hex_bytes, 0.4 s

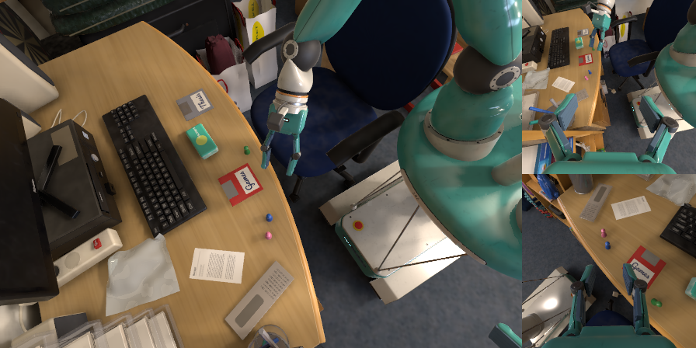R 3 523 236, -20 74 -64, -95 2 32, 46. L 197 354 -70, -31 58 75, 95 13 29, 96. Camera 642, -6 92 38, 100 7 0

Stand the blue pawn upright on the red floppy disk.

8907E2B4F82A78C77584C800800800800800800000
